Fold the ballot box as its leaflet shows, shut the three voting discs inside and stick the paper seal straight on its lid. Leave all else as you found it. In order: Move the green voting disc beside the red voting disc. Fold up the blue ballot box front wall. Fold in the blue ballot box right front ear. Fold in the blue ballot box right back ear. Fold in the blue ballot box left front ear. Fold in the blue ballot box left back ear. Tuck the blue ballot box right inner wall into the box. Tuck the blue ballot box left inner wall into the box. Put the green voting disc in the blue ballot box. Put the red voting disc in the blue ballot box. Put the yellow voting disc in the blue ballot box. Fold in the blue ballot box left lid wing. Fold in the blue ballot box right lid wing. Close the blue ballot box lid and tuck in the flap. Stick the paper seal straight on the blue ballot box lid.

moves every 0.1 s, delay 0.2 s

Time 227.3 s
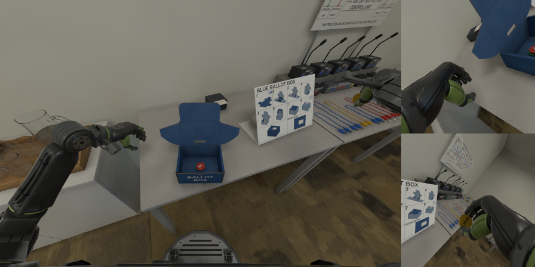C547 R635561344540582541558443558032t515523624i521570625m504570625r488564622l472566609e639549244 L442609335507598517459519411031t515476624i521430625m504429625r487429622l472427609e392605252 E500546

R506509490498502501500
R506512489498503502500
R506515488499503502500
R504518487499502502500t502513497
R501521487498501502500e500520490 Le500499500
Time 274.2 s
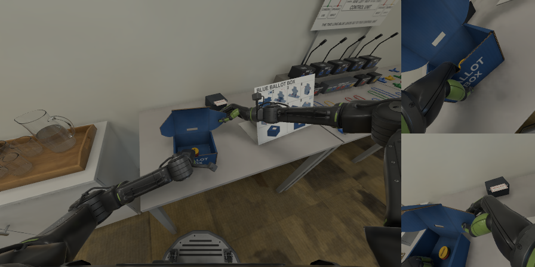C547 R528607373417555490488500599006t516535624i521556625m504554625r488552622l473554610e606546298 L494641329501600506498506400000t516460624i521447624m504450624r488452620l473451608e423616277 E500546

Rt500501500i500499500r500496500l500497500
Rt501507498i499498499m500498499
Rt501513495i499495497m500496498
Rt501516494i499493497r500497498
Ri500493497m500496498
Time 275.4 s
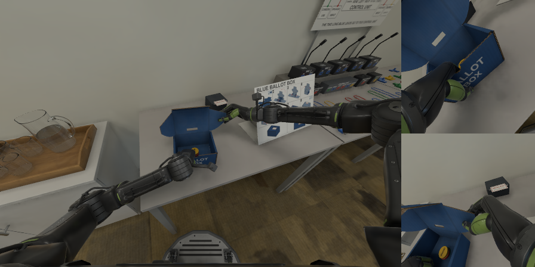C547 R528607373417555490488499599000t516538624i521552625m504550625r487548621l473549609e606546298 L494641329501600506498506400000t516460624i521447624m504450624r488452620l473451608e423616277 E500546

R499498497496506498500
R499496493493512497500
R498495491491514496500
R497496492491514495500
R495496493492515495500 L498511496
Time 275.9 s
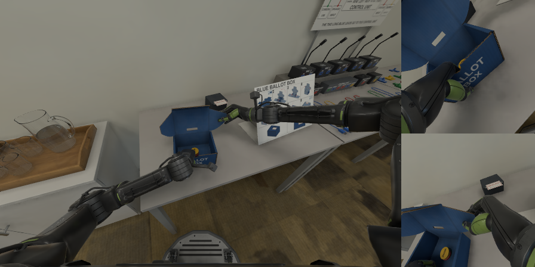C547 R528606372418557496499506600000t515538624i521552625m504550625r487549622l473549609e607543297 L494641329501600506498506400000t516460624i521447624m504450624r488452620l473451608e423616277 E500546

R494495492493515494500
R492495490495515494500e500494498
R490495488498516494500e504506499
R490496486500516494500e502512502
R488495487501516494500e497513506
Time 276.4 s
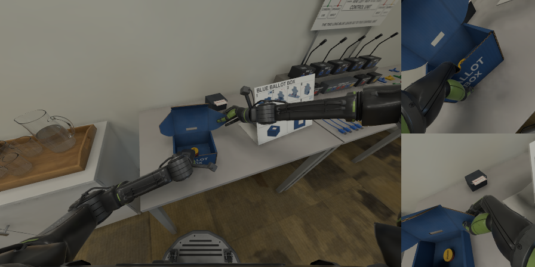C547 R527605368425565511528516595000t515538624i521551625m504551626r487550622l473549609e606534295 L494641329501600506499506400000t516460624i521447624m504450624r488452620l473451608e423616277 E500546

R487496488500516494500e491512510
R485496489500516494500e484510514
R484497490501516494500e478510517
R484497491501516494500e475511518
R483497493501516494500e471512519
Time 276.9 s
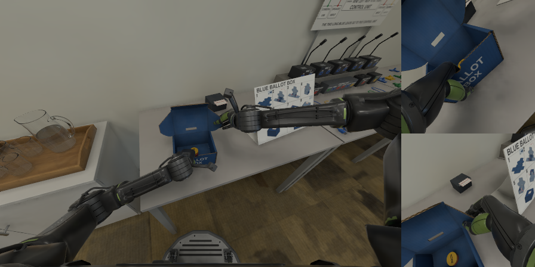C547 R523603363440572534558510581000t515538624i521553625m504550625r487548621l473549609e604540298 L494641329501600506499506400000t516460624i521447625m504450624r488452620l473451608e423616277 E500546

R482498493501515495500t500511496i499493498m500496498e467514519
R482496492503511497500t500504499i500497499m500499499e472517515
R484495491505508498500t500499500i500501500m500501500r500502500l500501500e478518511
R484495491505506498500t499497500i500502499m500504500r500504500l500504500e480516509
R484496493504506498500t499495500i500503499m500505500r500506500l500505500e476511509
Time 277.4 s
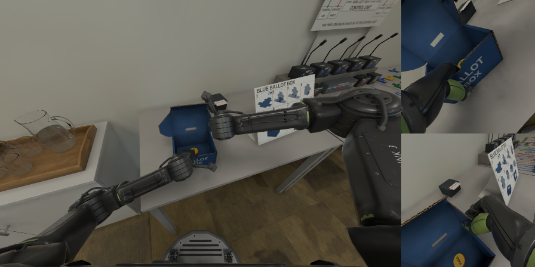C547 R516602359458575552578500562001t516537624i521555626m504551625r488547621l473549609e588550308 L494642329501600506499506400000t516460624i521447625m504450624r488453620l473451608e423616276 E500546

R484498496503507498500t499484500i500514500m500516500r500519501l500518500e475510508 Le500503498
R483499498502508499500i500514499m500514500l500518500e472511508
R483502498500508498500t500493500i500512498m500512500 Le501505498
R485500500500507498500r500507500l500507499 L500512496
R490501499500504499500t500502500i500501499l500503500
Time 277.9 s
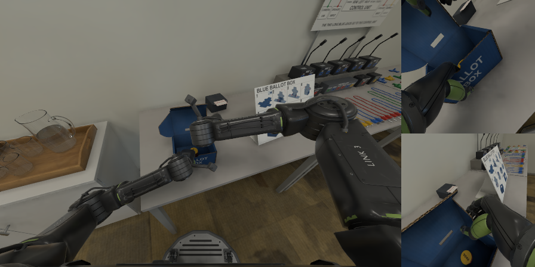C547 R509601357469573560586495551033t515522624i521574625m504567625r488566621l473569610e575555312 L494642329501600506499506400000t516460624i521447624m504450624r488453620l473451608e423616276 E500546

Ri500498500m500501500
Ri500496500 L500511495
R500500500i500495500
Ri500494500
Ri500494501
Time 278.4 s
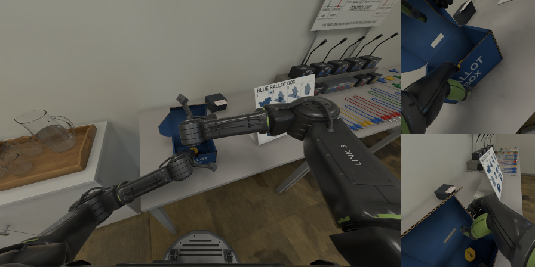C547 R506601357472574561588494548033t515524624i521575624m504570625r488570621l473572609e571555313 L494641329501600506499506400000t516460624i521447625m504450624r488453620l473451608e423616276 E500546

Ri500494501
Ri500494500
hold
Ri500496499
hold
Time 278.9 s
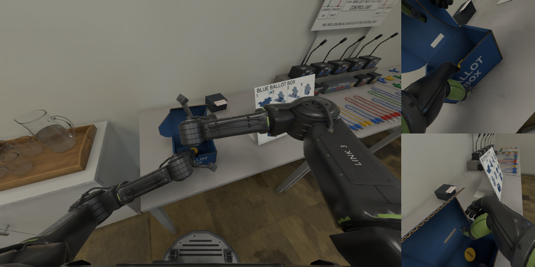C547 R506601357472574561588494548030t515524624i521569626m504570625r488570621l473572609e571555313 L494641329501600506499506400000t516460624i521447625m504450624r488453620l473451608e424616276 E500546

hold
hold
R509500497502493502500t500495500i500502500m500505500r500505500l500505500
R517501494505486504500i500503500
R523502494505484505500i500504500e551511486 Le499502497
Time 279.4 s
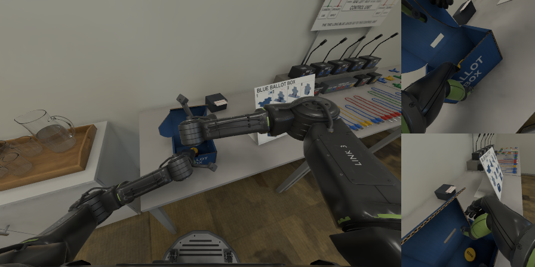C547 R508601357469573561586494551031t515523624i521569625m504571625r488571621l473573610e575556312 L495641329502600506499506400000t516460624i521447625m504450624r488453620l473451608e424616276 E500546

R523504497504484504500i500503500e553519481
R524505501504483504500i500503500e552517476
R524504502504483504500e552515471
R525504501504483504500e551515466
R527501499504484503500i500499500
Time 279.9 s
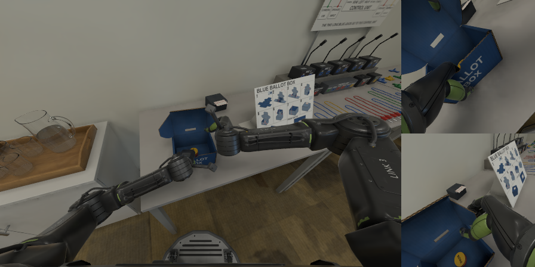C547 R519603356445565553567496574040t515519624i521575625m504575625r488575621l473577610e602563302 L494641329501600506499506400000t516460624i521447625m504450624r488453620l473451608e423616277 E500546

R527500495502488502500i500499500
R526498494501491502500t500495500i500504500m500505500r500505500l500505500
R524497499499491501500i500505500
R521495506498489500500
R517494516498487499500
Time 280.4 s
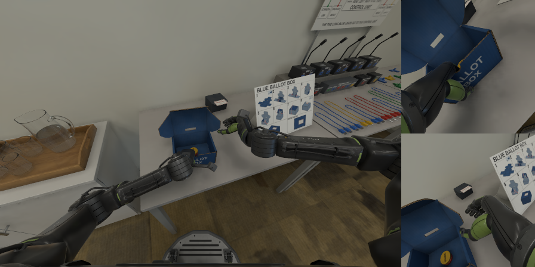C547 R532603355432561541549496587047t515516624i521578625m504578625r488579621l473581610e621563285 L494641329501600506499506400000t516460624i521447625m504450624r488453620l473451608e423616277 E500546

R512495522497484499500e504480496
R506496524497483500500e497475504 Le501502497
R501496522498483500500
R497499516498485499500 L499512496
R492501510498487500500
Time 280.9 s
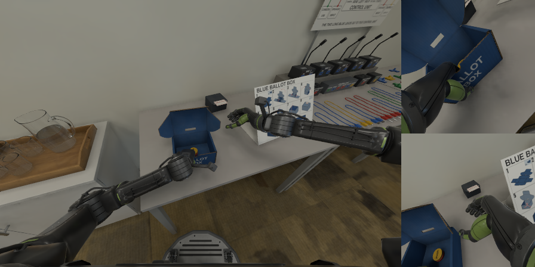C547 R537602364425564516521501598050t515515624i521579625m504580625r488580621l473582610e622552283 L494641329501600506499506400000t516460624i521447625m504450624r488453620l473451608e423616277 E500546

R493501509498489500500
R497498512500491500500e464452520
R498497511500490499500e469469516
R495503507497488498500e480492513
R495506507495486498500e481502515
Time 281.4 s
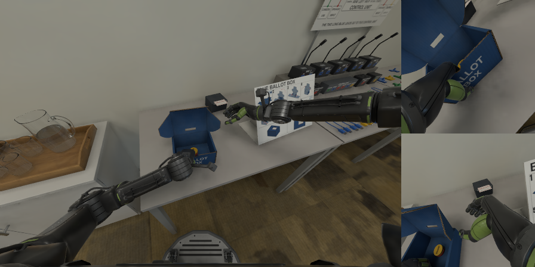C547 R535602370423564499500502600050t515515624i521579625m504580625r488580621l473582610e608531293 L494641329501600506499506400000t516460624i521447624m504450624r488453620l473451608e423616277 E500546

R494505510496485499500e477505518
R492504512497484499500e474510520
R491504512497483499500e474517520
R494503508498488499500e483515513
hold
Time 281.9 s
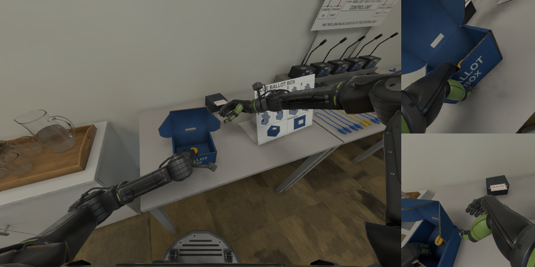C547 R532604374428565476475508596050t515515624i521579625m504580625r488580621l473582610e598533301 L494641329501600506499506400000t516460624i521447624m504450624r488453620l473451608e423616276 E500546

L500511495
hold
R499499500500500500500
R490502499499498500500
R479506498499495500500e491512507
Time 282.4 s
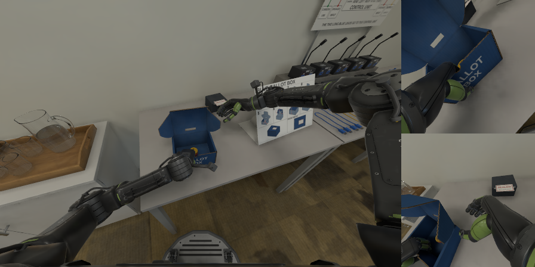C547 R531605375430565469468510594050t515515624i521579625m504580625r488580621l473582610e593537304 L494641329501600506499506400000t516460624i521447624m504450624r488453620l473451608e423616276 E500546

R477505495499493500500e494515506
R483501491500492500500t500497500i500503500m500502500r500503500l500503500e497509503
R486497488500492501500t500496500i500504500m500504500r500504500l500504500
R486496488500492501500t500496500
R484496491500492501500
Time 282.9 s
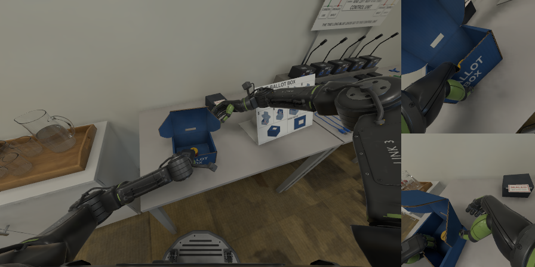C547 R521607371435564460456511589054t515513624i521581625m504581625r488582621l473585610e590542306 L494641329501600506499506400000t516460624i521447624m504450624r488453620l473451608e423616276 E500546

R482497495500492501500t500502500i500498500m500498500r500498500l500498500
R480497496500491501500t501506500i500497500m500498500r500497500l500497500
R480497495500490500500t501514499i500494500m500497500r500494500l500494500e484510507
R484498496501496499500t502525496i500488499m500494499e494504502
R490499497501504498500t503532492i500483497m500490498r500495500l500496500
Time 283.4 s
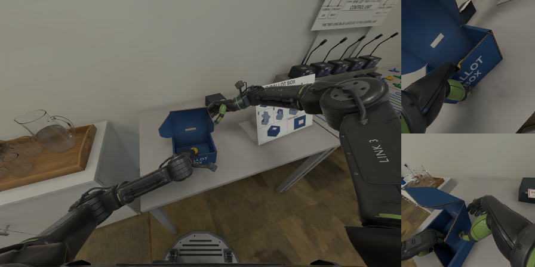C547 R512605367441563449442511581050t515515624i521580625m504581625r488580621l473582610e583544309 L494641329501600506499506400000t516460624i521447624m504450624r488453620l473451608e423616276 E500546

R492499497501509498500t502519495i500489498m500493498r500496500l500496500
R492499497501510498500t501511497i500488498m500492499r500492500l500492500
R492499498500509498500t500501501i500494500r500492500l500492500
R492499498500508498500t500499502i500495500m500497501r500493500l500494500
R492499498501507498500t501498501i500500501r500497500
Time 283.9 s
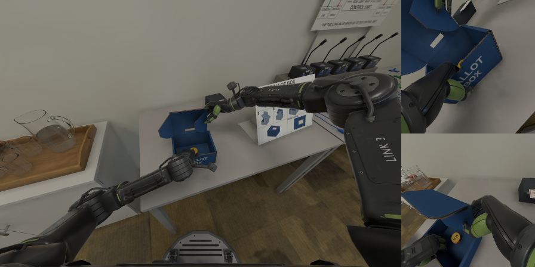C547 R508605367438566458452511587017t515536621i521566623m504570623r488572621l473574610e585541308 L494642329501600506499506400000t516460624i521447624m504450624r488453620l473451608e423616276 E500546

R493499499501507498500t501502500i500497500m500498501r500496500l500496500
R494500499500507499500i500498500
R494500500500507499500t502506499i500496499m500497500r500497500l500496500
R495500501501506498500t503514496i500493498m500496499r500498500
R495500501500506498500t503518493i500490497m500495498
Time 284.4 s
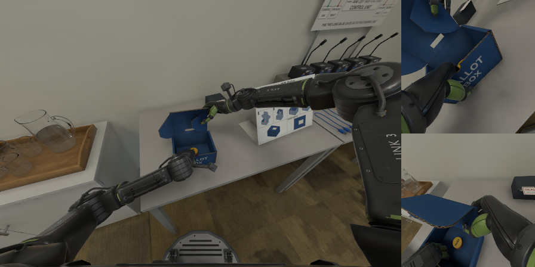C547 R505605367435568467465511593015t514535622i521563624m504567625r488565621l472567610e585535307 L494642329501600506499506400000t516460624i521447624m504450624r488453620l473451608e423616276 E500546

R496500501500506499500t503521491i500488496m501494498
R496500501500505500500i500488496
R496499500500504500500t503519491i499484494m500494499r500497500l500497500
R496499501500504499500t503521490i499482493m500494498r500496500l500496500
R496500501500504499500t504522490i499481493m500493498r500496500
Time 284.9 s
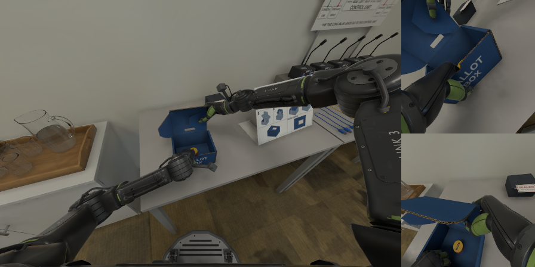C547 R503606368433570474475512596003t515543620i521561624m504561623r488563621l472565610e583532306 L494642329501600506499506400000t516460624i521447625m504450624r488453620l473451608e423616276 E500546

R496500500t505524488m500493497r500497500l500497500
R497500500500501500500t505525487i499480492m500491497r500497500
R498500500500501500500i500479491r501494498l500498500
Rt505524488
Rt505526487m501491496r501494498
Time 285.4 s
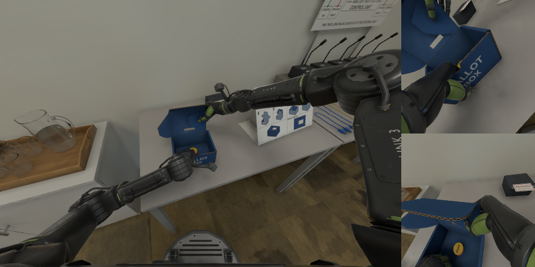C547 R502606369432570477479511597002t514543621i521560624m504559624r488559622l472560610e582531306 L494642329501600506499506400000t516460624i521447625m504450624r488453620l473451608e423616276 E500546

Rt503529485r500495498
R498499499t503530483i491482492
hold
hold
Rt505528485i499480491m500491496r501494497
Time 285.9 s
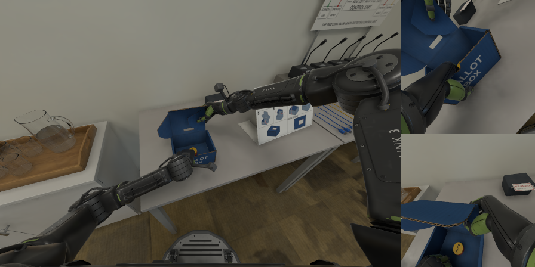C547 R502606369432570477480512597002t516542622i523558624m504559624r488559622l472559610e582531306 L494642329501600506499506400000t516460624i521447625m504450624r488453620l473451608e423616276 E500546

hold
Rm501490495
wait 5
Rt503527486
hold
hold
hold
hold
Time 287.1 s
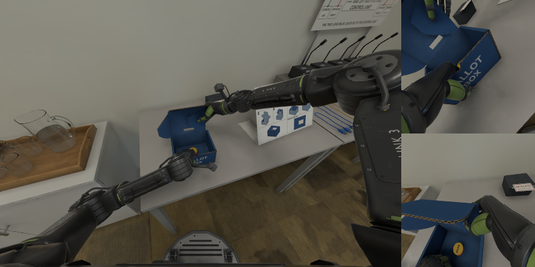C547 R502606369432570477479511597002t516542622i522558624m505559624r488559621l472559610e582531306 L494642329501600506499506400000t516460624i521447625m504450624r488453620l473451608e423616276 E500546

R500499497500497500500t502517493i498488495m500493497r500497499
R501499496500494500500t500503499i500498499m500499499r500499500
R502499497500494501500t500498500i500502500m500502500r500502500l500502500
R503499497500495501500t500500499i501501500m500501500r500501500l500501500
R504499498500495501500t500498500i500502500m500502500r500503500l500503500
R504499498500495501500r500502500
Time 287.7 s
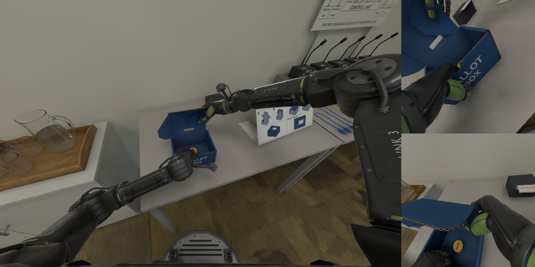C547 R503606368434569472472511595006t516539622i522560625m505560624r488560622l472560610e583532306 L494641329501600506499506400000t516460624i521447625m504450624r488453620l473451608e423616276 E500546

R505499499500495501500t500489501i500509500m500509500r500509500l500509500
R505499499500494501500t499487501i499509500m500510501l501508500
R505499499500493501500t499482501i499513500m500513501r500510500l501510500
R505499499499493502500t499484501i499507500m499506501l500508499
R506498500499493502500t500485500m499503500r500506500l499508499
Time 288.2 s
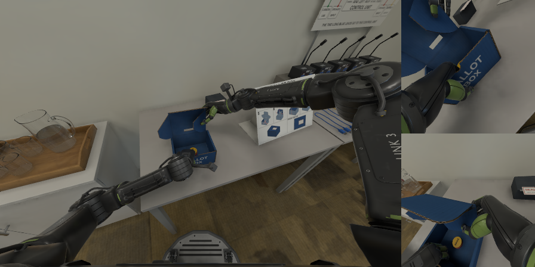C547 R505605367436568464461511591033t515524623i522572625m505572625r488570622l473570610e585536307 L494642329501600506499506400000t516460624i521447625m504450624r488453620l473451608e423616276 E500546

R507498500500492502500t500492500i500501500m500502500r500505500l499506500
R507499500500491502500t501501500m500502500l500504500
R508498501499492502500t501499500i500507500m500508500r500508500l500508500
R514493502499494502500t500498500i500508500m500508500r500508500l501506500
R522486504l501504500
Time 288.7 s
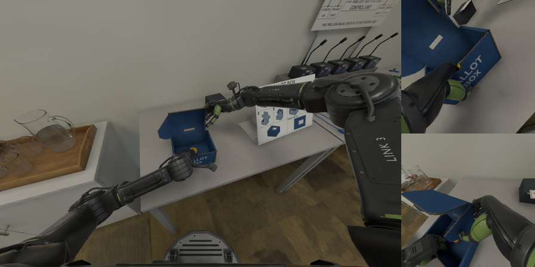C547 R509605367440565454447511584050t515513624i521578625m504578625r488578622l472581609e585542308 L494641329501600506499506400000t516460624i521447625m504450624r488453620l473451608e423616276 E500546

R527483505500498501500l500503500
R525483505499498501500
R515489503
hold
hold
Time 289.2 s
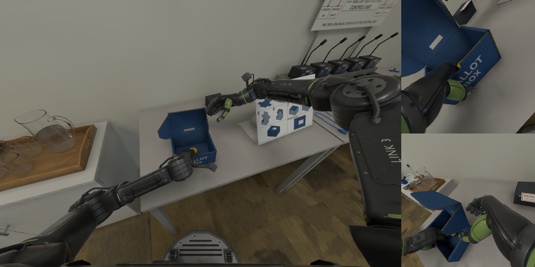C547 R520598369440564451444511582059t515510624i521584625m504584625r488585622l472587609e588541307 L494642329501600506499506400000t516460624i521447625m504450624r488453620l473451608e423616276 E500546

hold
hold
hold
R500500499
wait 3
R510491496503502500500t500505500i500498500m500499500r500495500l500495500
R520482493506504500500t501515499i499492500m500497500
R522479493510507499500t500505500i500497500m500499500l500496500 L499506495498504502500
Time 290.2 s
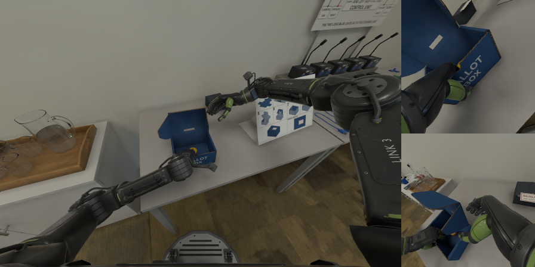C547 R520598369441564451444511582059t515510624i521584625m504584625r488585622l472587609e588541307 L494641329501600506499506400000t516460624i521447625m504450624r488453620l473451608e423616276 E500546

R516481494513509499500t501514499i500492500m500495500r500499500e527476477 L499502495498507502500
R511481495514510499500t500495501i500501500m500497500e525479476 L499501495498508501500
R508481495514510499500i500501500 L498501496499508501500
R508481495514510499500 L498501497500509501500
R508482495514510499500 L499501497500509500500
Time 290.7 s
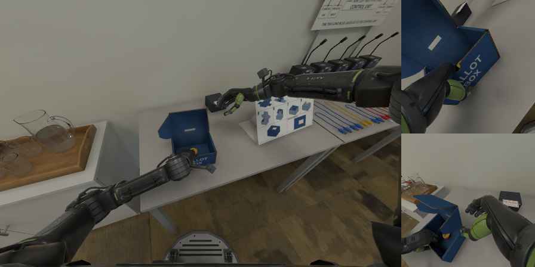C547 R529589367436571472455495589040t515523624i521577625m504580625r488580622l472582609e602530296 L494641327501600505492505400000t517459624i521446625m504450624r488454620l473451608e421615276 E500546

R507483495515510498500 L499501497499508500500
R506484496514509498500 L498501497499507501500
R504489497508506499500 L498501498500505501500
hold
hold
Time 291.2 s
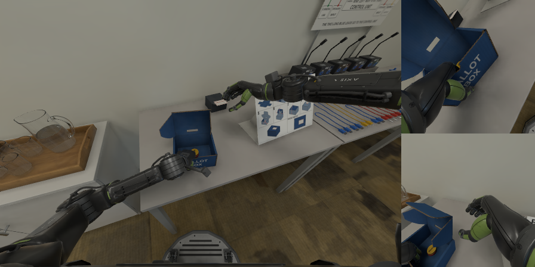C547 R534579366436576506473470591050t515515624i521579625m504579625r488580622l472582609e614525284 L494641327501600504477504403000t517459624i521446625m505451624r488454619l473451608e416613276 E500546

hold
Lt502464480i499520491m500507496
L499504499t501471486i499516493m500505497r500499501
L499507499t500478491i500512495m500503498r500498501l500499501
L499509499t499483494i500509497m501501499
